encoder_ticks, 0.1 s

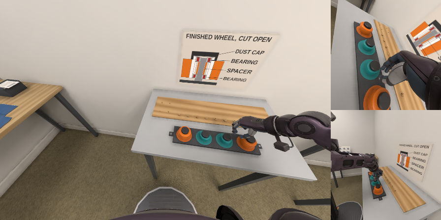R joints 65 99 -76 125 96 -43 -15, 364 -312 940, 0 0 -100, 79 61 0, 14, tips 13 26 104, 20 52 105, 5 53 105, -8 34 55, -18 33 50. Torso joints 643. Base. Camera 128 -2 1362, 66 1 -75, 1 -100 0
2788,3174,1185,3474,3144,1559,1875,14,13,26,104,20,52,105,5,53,105,-8,34,55,-18,33,50,643,0,0,2048

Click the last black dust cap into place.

2776,3230,1172,3437,3168,1592,1868,14,13,26,105,19,52,105,5,53,105,-8,34,55,-18,33,50,643,0,0,2048
